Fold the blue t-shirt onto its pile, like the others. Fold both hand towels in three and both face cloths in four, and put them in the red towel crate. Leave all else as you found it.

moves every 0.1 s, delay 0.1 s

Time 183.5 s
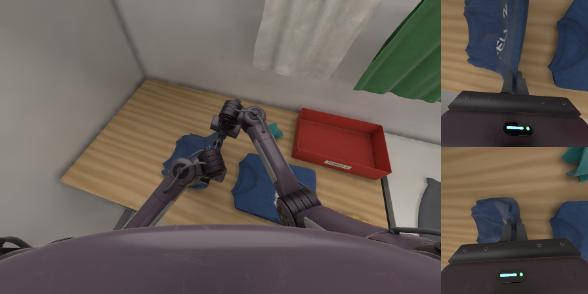C558 R502658361487596526593521470008e550614272 L487658316487596526593521469008e432623242 E500558

R500484499e503478502 L500484499e498479503
R500491498e503486502 Le498486503
L500498499
hold
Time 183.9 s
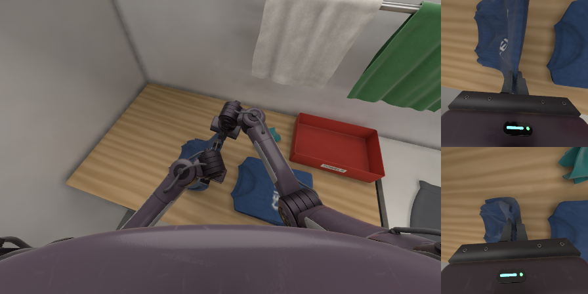C558 R502660361487596526593520470008e551614272 L487660316487596526593521469008e431622242 E500558

L501498499
hold
hold
hold
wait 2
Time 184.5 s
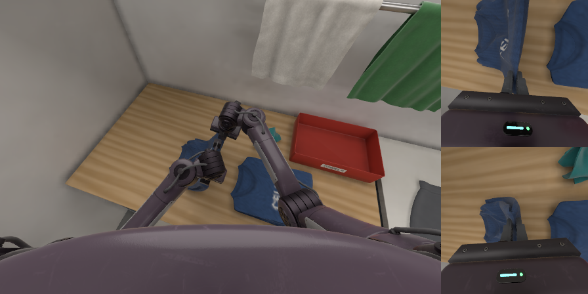C558 R502660361487596526593520470008e551614272 L487660316487596526593521469008e431622242 E500558

R500499500 L500499500
R501499501 L500499501 B499500500
R501499503 L500499503 B496500500
R501499505 L501499505 B493500500
R501498506 L501498506 B491500500
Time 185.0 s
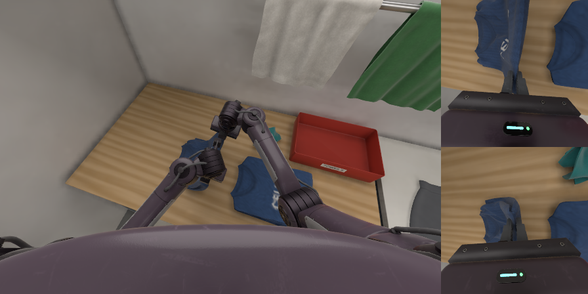C558 R502660362487596526593520470008e551613272 L487660317487596526593521469008e432622242 E500558

R501498508 L501498508 B490501500
R500498511 L501499510 B488501500
R500499513 L500500512 B487501500
R501499513 L500499514 B486500500
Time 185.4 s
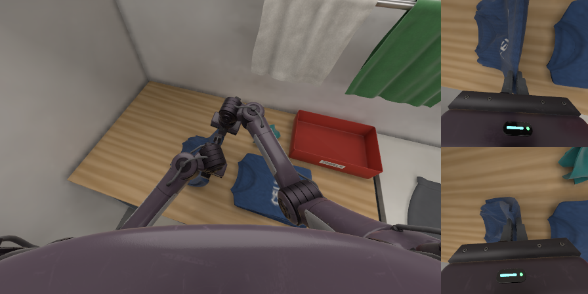C558 R502660367487596526593520470008e551611277 L488660322487596526593521469008e434622246 E500558

R501499513 L501499513 B485500500
R501498514 L502498513 B485501500
R502498513 L501499513 B485501500
R500499512 L500499513 B486501500
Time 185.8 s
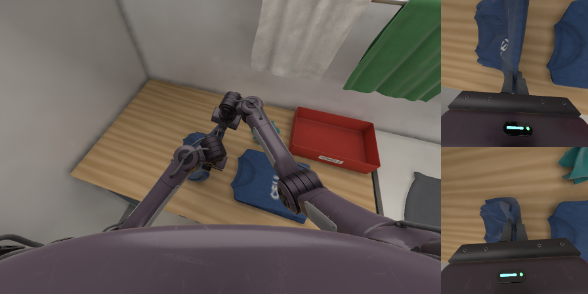C558 R503660374487596526593520470008e550607283 L488660329487596526593521469008e436622250 E500558

R500499511 L500499511 B487500500
R500498510 L501499510 B489500500
R501499508 L501499509 B490500500
R501499507 L501499506 B492501500
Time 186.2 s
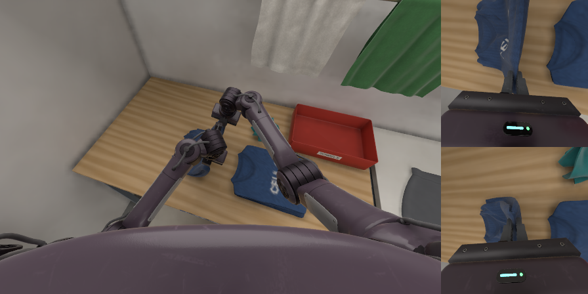C558 R503660379487596526593520470008e550603287 L488660334487596526593521469008e438621254 E500558

R501499504 L500499504 B495501500
R500498501
R500499500 B499500500
hold
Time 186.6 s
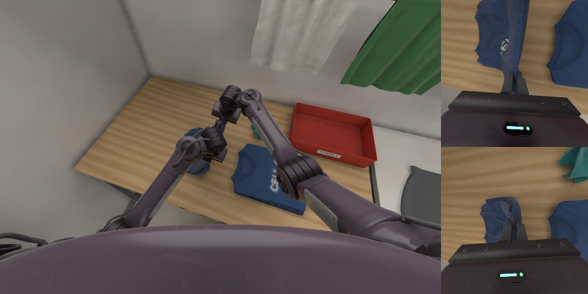C558 R503660381487596526593520470008e549601289 L488660336487596526593521469008e439621255 E500558

hold
hold
hold
L500499499
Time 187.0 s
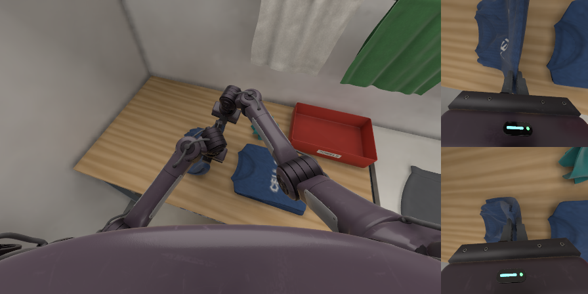C558 R503660381487596526593521470008e549601289 L488660336487596526593521469008e439621255 E500558

hold
hold
hold
hold
B499498500
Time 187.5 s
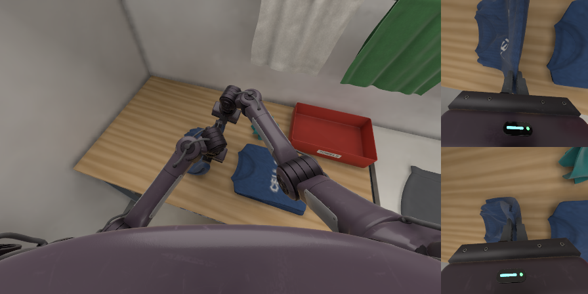C558 R503660381487596526593520470008e549601289 L488660336487596526593521469008e439621255 E500558

B497491500
B494481500
B490471500
B487462500
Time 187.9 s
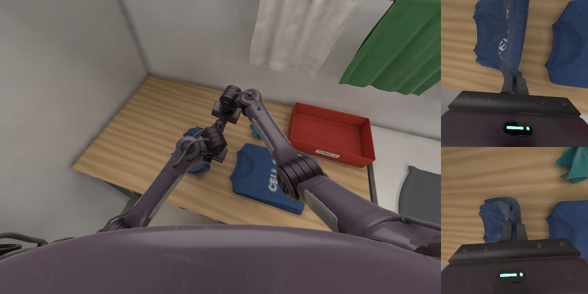C558 R504660381488596526593520470008e552601288 L489660335488596526593520469008e441621254 E500558

B484454499
B482448499
B481444500
B480441500
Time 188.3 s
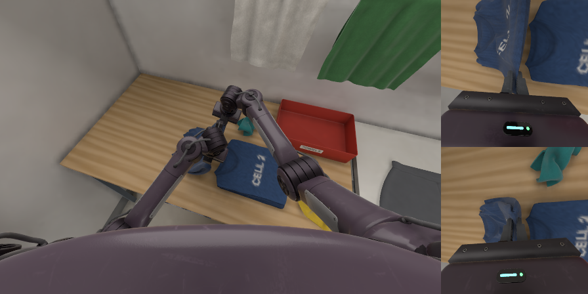C558 R504660381487596526593520470008e550601288 L489660336487596526593521469008e439621255 E500558

B479441500
B480442500
B481445500
B483450500
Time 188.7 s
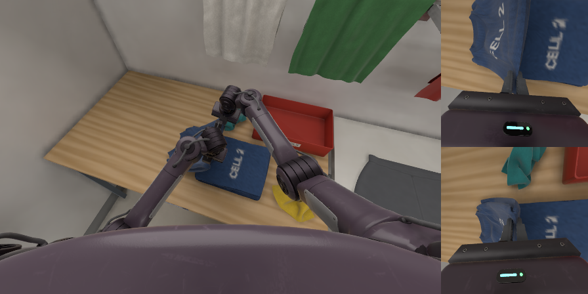C558 R503660381487596526593521470008e549601289 L488660336487596526593521469008e438621255 E500558

B485457500
B488464500
B491473500
B494484500
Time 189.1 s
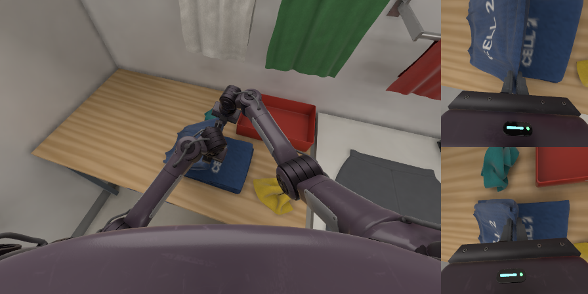C558 R502660381487596526593521470008e548601289 L487660336487596526593521469008e437621255 E500558

B498494500
hold
hold
hold
